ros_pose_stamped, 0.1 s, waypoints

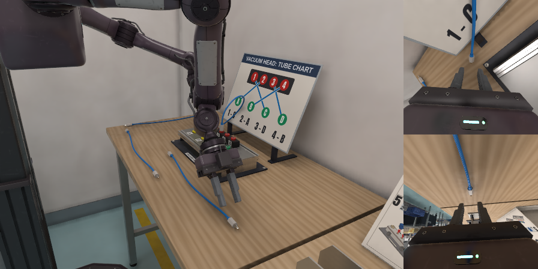R 391 -406 66, -2 -64 -77, 100 -3 0, 32. L 657 163 67, 41 9 -91, -68 -63 -37, 32. Base. Camera 55 -902 478, 43 82 -37, 89 -46 0
right_pose: {position: {x: 0.3906, y: -0.4055, z: 0.0659}, orientation: {x: 0.674, y: 0.655, z: -0.245, w: 0.238}}
right_gripper: {position: 0.0316}
left_pose: {position: {x: 0.6570, y: 0.1626, z: 0.0670}, orientation: {x: -0.888, y: 0.407, z: -0.170, w: 0.131}}
left_gripper: {position: 0.0316}
base: {forward: 0.0000, left: 0.0000, turn_left: 0.000}

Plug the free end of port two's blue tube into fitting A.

right_pose: {position: {x: 0.3904, y: -0.4055, z: 0.0660}, orientation: {x: 0.680, y: 0.651, z: -0.242, w: 0.237}}
left_pose: {position: {x: 0.6660, y: 0.1581, z: 0.0571}, orientation: {x: -0.886, y: 0.411, z: -0.170, w: 0.130}}
base: {forward: -0.0003, left: -0.0005, turn_left: 0.000}
